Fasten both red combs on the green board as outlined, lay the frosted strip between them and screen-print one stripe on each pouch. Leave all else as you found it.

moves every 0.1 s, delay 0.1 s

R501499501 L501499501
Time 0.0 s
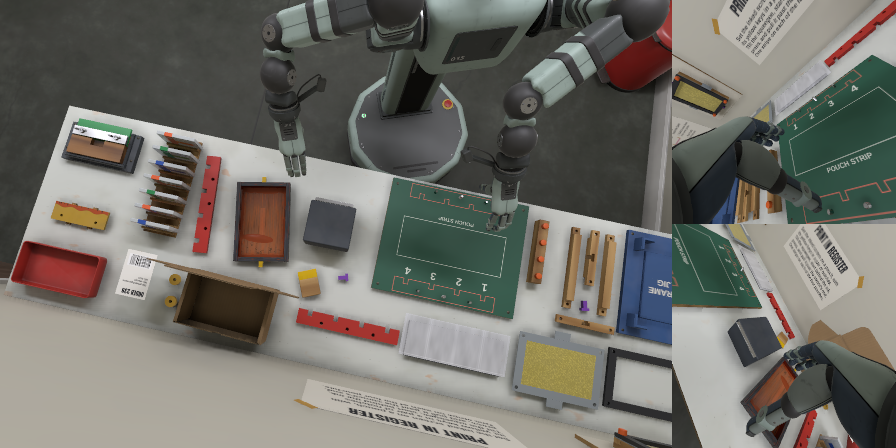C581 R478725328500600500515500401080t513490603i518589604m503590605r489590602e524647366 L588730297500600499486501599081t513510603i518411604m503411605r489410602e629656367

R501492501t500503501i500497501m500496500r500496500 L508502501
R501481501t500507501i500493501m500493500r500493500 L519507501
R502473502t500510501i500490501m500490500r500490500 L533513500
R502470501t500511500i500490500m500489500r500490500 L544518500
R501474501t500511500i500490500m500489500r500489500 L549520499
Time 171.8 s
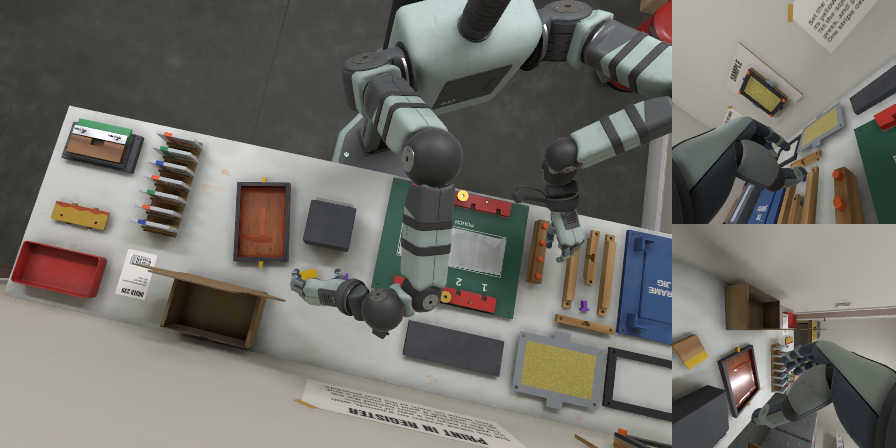C581 R491713255489587549402500479068t512499605i518579606m504579605r489580602e536649300 L628735271514586452477550583017t513481605i513440605m506464562r492466556e655659331

R500564501
R501561502
R501554502
R500545502
R499532502
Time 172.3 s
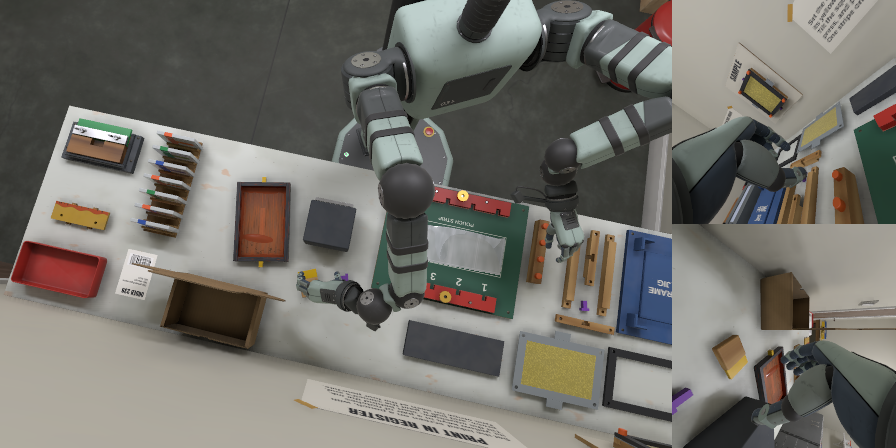C581 R491746254490586549402500479068t512499605i518579606m504579605r489580602e528661290 L628735271514586452477550583017t513481605i513440605m506464562r492466556e655659331

R500520502
R501509501
R500502501
hold
hold
hold
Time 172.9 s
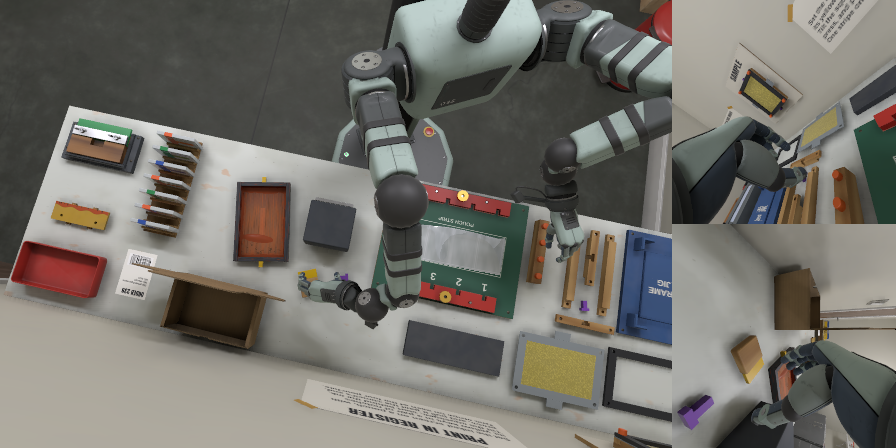C581 R491754254490587549402500479068t512499605i518579606m504579605r489580602e527668287 L628735271514586452477550583017t513481605i513440605m506464562r492466556e655659331

hold
hold
hold
R499499501
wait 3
R495507498
R490514495500501500500
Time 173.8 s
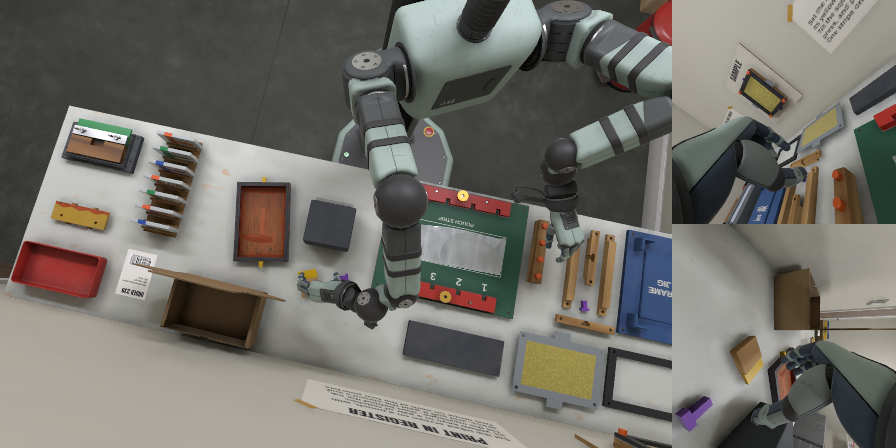C581 R491754254490587549402500479068t512499605i518579606m504579605r489580602e527668287 L628735271514586452477550583017t513481605i513440605m506464562r492466556e655659331

R488517494
R488517493500501500500
R488517494500502500500
R491516496
R494514498
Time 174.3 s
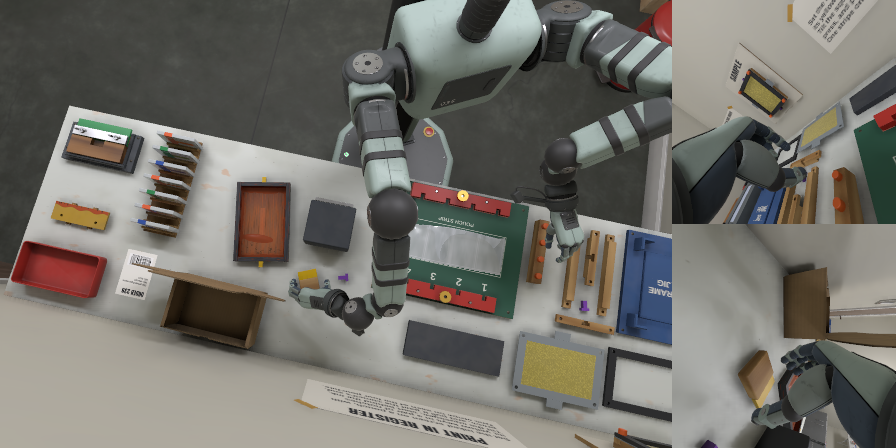C581 R484764250491586550402500482068t512499605i518579606m504579605r489580602e525678284 L628735271514586452477550583017t513481605i513440605m506464562r492466556e655659331

R497512499
R499511500
R499510501
hold
R500502502
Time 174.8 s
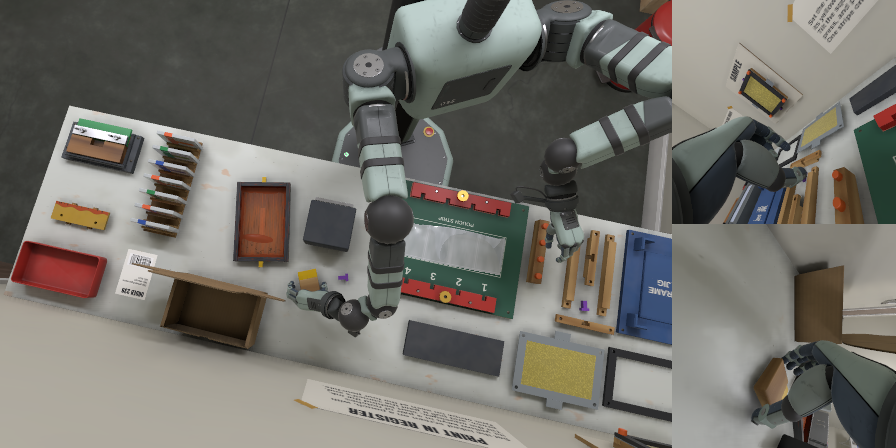C581 R483770249491586549402500482068t512499605i517579605m504579605r489580602e524685282 L628735271514586452477550583017t513481605i513440605m506464562r492466556e655659331

hold
R500501502i501501500
hold
Ri502501500
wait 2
Rt501503500i501497500m500497500r500497500
Rt501505500i501496500m500495500r500495500
Ri501495500
Rt500504500i501494500m500495500r500495500
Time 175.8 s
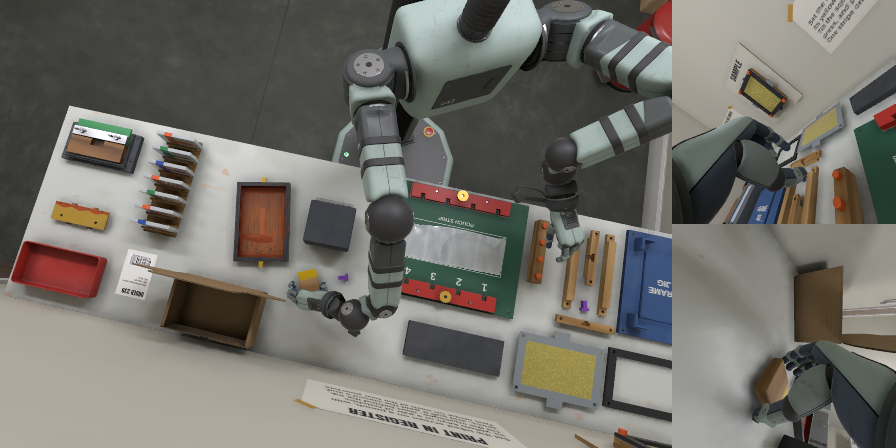C581 R483770249490587549402499482064t513501605i517579605m504577605r489577602e525686282 L628735271514586452477550583017t513481605i513440605m506464562r492466556e655659331

Rt500504500m500495500r500495500
Rt500504500i501494500m500495500r500495500
Rt500504500i501493501m500495500r500495500
Rt500504500m500495500r500495500
Rt500504500i501493501m500495500r500495500
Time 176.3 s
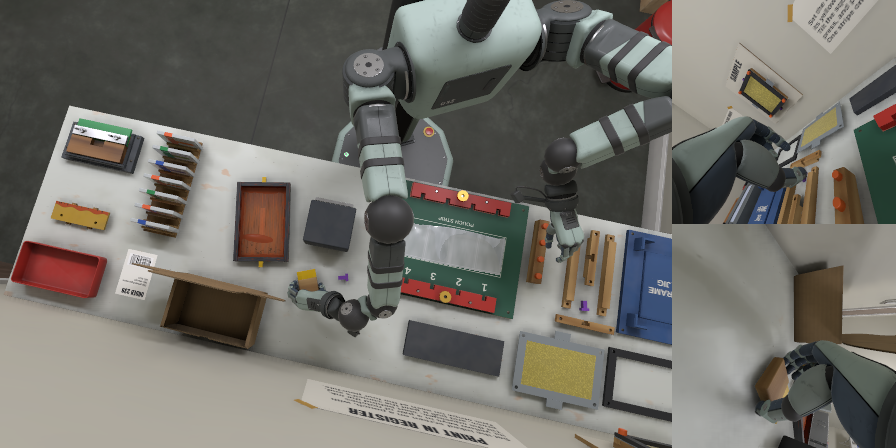C581 R483770249490587549402499482053t513507605i517576605m504569605r489570602e524686282 L628735271514586452477550583017t513481605i513440605m506464562r492466556e655659331

Rt500499500i501495500m499500500r500495500
Rr500495500
Rr500495500
Ri501495500r500495500
Rm501500500r500497500
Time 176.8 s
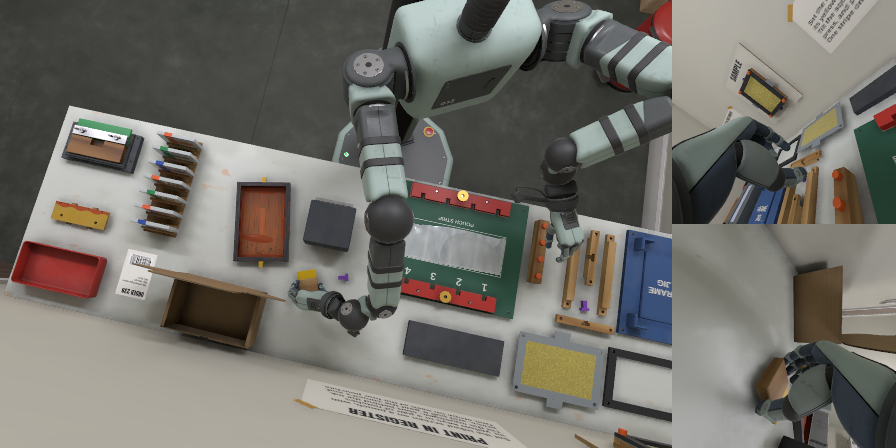C581 R482770249490587549402499482052t513507605i517574605m503568606r489562602e525686282 L628735271514586452477550583017t513481605i513440605m506464562r492466556e655659331

Ri501494500r500500499
hold
Ri501494501
hold
Ri501494500r500501501
Ri501496500
hold
Ri501495500
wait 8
Rt500509500m500497499r500501500
Rt501526496i500486499m500492498
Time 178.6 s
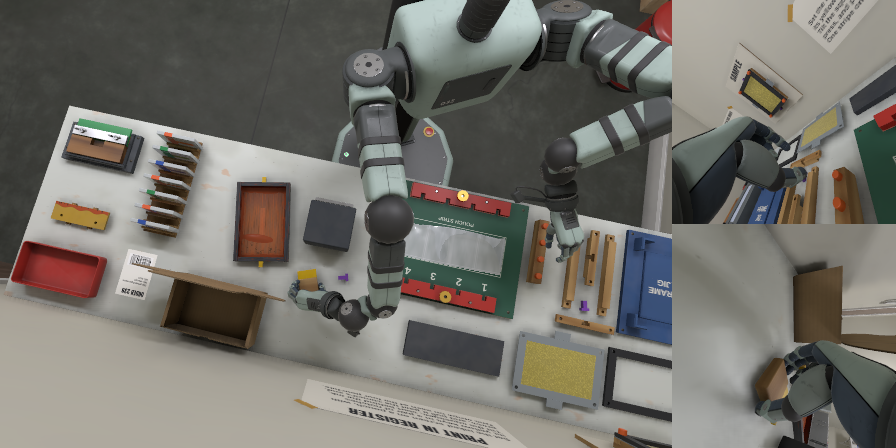C581 R482770249490587549402499482050t513506605i517571605m504568606r489563602e525686282 L628735271514586452477550583017t513481605i513440605m506464562r492466556e655659331

Rt503540488i500477496m500487497
Rt503540486i500475495m500485496r501496499
Rt503541485i501472493m500481495r501491498
hold
hold
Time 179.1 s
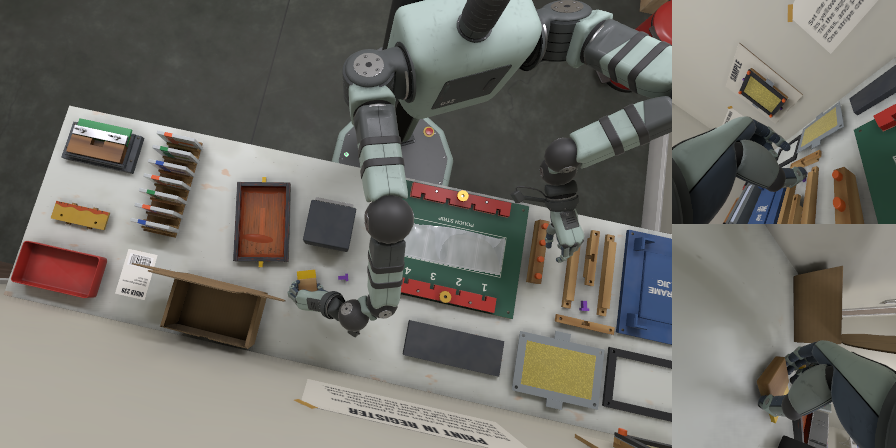C581 R483770249490587549402499482043t514513605i517569605m503569605r490559602e525686282 L628735271514586452477550583017t513481605i513440605m506464562r492466556e655659331

Ri500472493r500499500
Rr500504501
Lt500501500i500498501m500500501
Lt499507501i500491502m499499510r500501504
Rr500497500 Lt499517501i502481501m498492527r499499521
Rr500495499 Lt500524499i504477499m497468539r498477542
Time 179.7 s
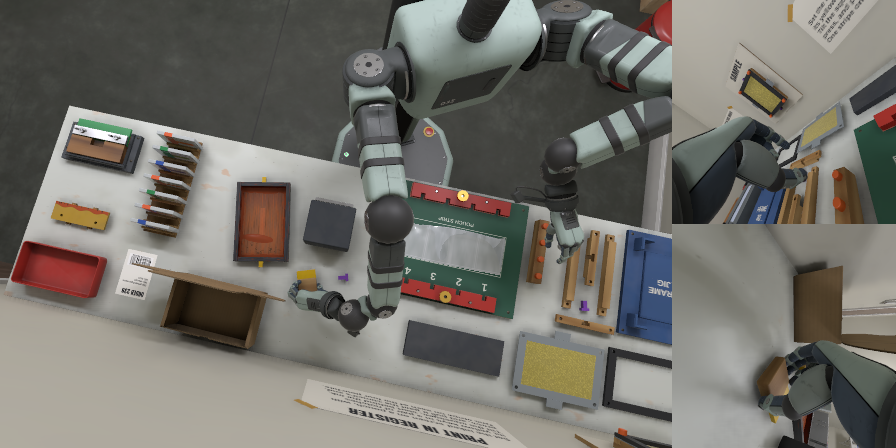C581 R482770249490587549402499482043t513513605i517569605m503568605r490559602e525686282 L628735271514586452477550583023t513485606i513434607m505464568r492467558e655659331

Rt503541484m501481495r500497499 Lt500522497i504480497m499450531r498454542
Rt503540484r500504501 Lm500462516r499446524
Lm501477502r500468505
Lm500489500r500484498
Rr500498499 Lr500493498
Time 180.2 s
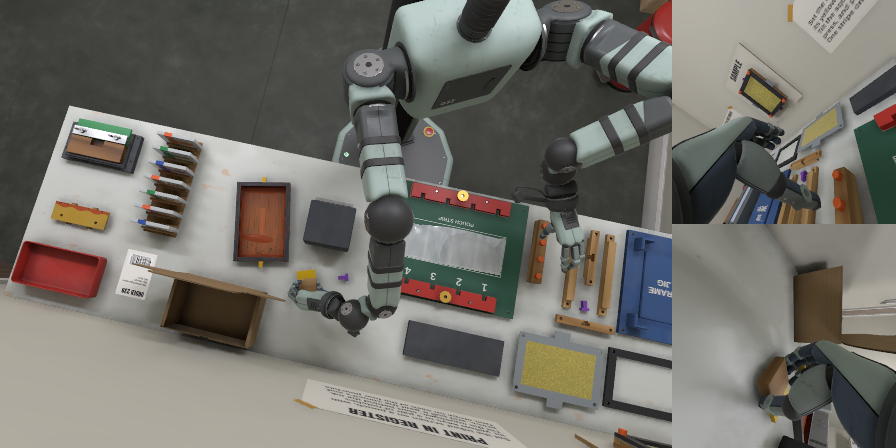C581 R483770249490587549402499482043t513513604i517569605m503569605r490559602e524686282 L628735271514586452477550583081t512509603i517412604m504416605r490416603e655659331

hold
R504497504
R508486507
R511477508500497499500t502538486i500474494
R514476508499491499500t501531491i500479496m500484496r500501501
